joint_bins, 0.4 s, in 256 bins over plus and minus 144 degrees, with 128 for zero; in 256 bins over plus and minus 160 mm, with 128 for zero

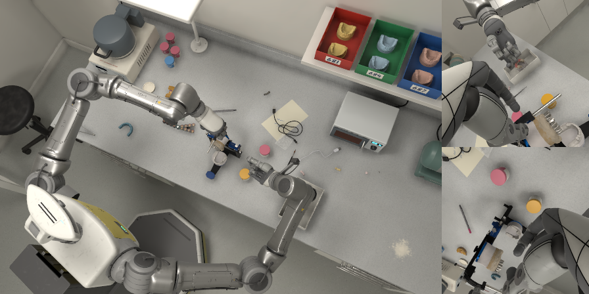R joints 41 57 -17 77 -69 94 -70, 622 -266 270, 0 100 -5, 0 -5 -100, 9, tips 17 33 122, 18 69 124, 7 47 80, -11 44 72. L joints 103 37 -81 94 112 -49 -12, 624 -107 286, 3 1 -100, -7 100 1, 11, tips 15 -32 134, 17 -70 135, 7 -47 80, -11 -44 71. Torso joints 751. Base. Camera 359 -541 1599, 17 28 -95, 61 -78 -12

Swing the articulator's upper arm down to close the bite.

128 128 128 128 128 128 128 24 128 128 128 128 128 128 128 128 128 128 128 128 128 129 125 131 124 131 134 26 128 128 128 128 128 128 128 128 128 128 128 128 128 128 128 128
